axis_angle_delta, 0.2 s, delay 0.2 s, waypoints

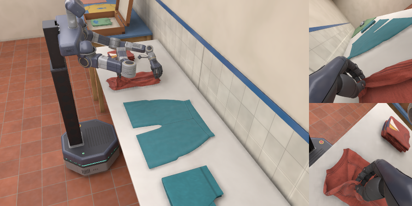R 316 -63 88, 1 -31 -95, -3 95 -31, 0, tips 15 42 123, 21 57 125, 4 56 124, -13 53 122, -27 55 110. L 602 -103 50, 2 -36 -93, -6 93 -36, 0, tips 16 -44 122, 21 -58 125, 4 -57 125, -13 -53 122, -28 -55 109. Base. Camera -24 -1840 1226, 26 74 -62, 95 -33 1

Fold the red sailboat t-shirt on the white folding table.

right position: 0.0 1.5 -1.7; rotation: -0.57 -0.49 0.66 0.2; thumb: 0.1 1.0 -0.4; index: -0.1 -0.8 -0.3; middle: 0.0 -0.2 -0.1; little: 0.0 0.1 0.0
left position: 0.0 1.1 -1.0; rotation: -0.78 0.08 -0.62 2.3; thumb: 0.1 -0.8 -0.3; index: 0.0 0.7 -0.2; middle: 0.0 0.2 -0.1; ring: 0.0 0.0 0.0; little: 0.0 0.0 0.0
base: 0.0 0.0 0.0
